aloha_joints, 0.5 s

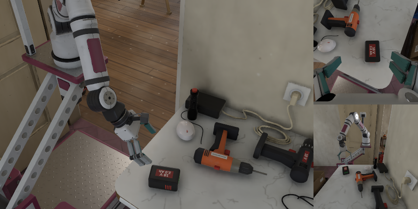R joints 122 47 -3 96 63 37 74, 5 -585 150, 28 -50 -82, -92 -38 -8, 120. Torso joints 447. Camera -591 -995 960, 64 41 -65, 54 -84 0
[2.128, 0.819, -0.049, 1.670, 1.101, 0.654, 1.288, 1.00, 0.447]

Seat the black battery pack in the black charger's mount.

[2.259, 0.971, 0.131, 1.624, 1.315, 0.506, 0.940, 1.00, 0.446]
